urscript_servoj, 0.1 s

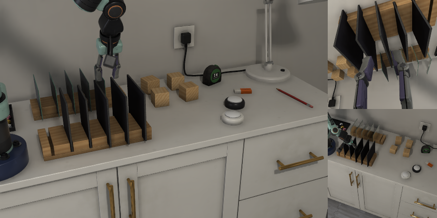R joints 39 18 6 111 -40 60 -91, 295 -77 237, 0 42 -91, -100 0 0, 28. Camera 80 -998 604, 33 83 -44, 93 -37 -1
servoj([0.6860, 0.3098, 0.0965, 1.9427, -0.6923, 1.0389, -1.5826])
rq_move(177)

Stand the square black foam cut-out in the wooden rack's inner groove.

halt
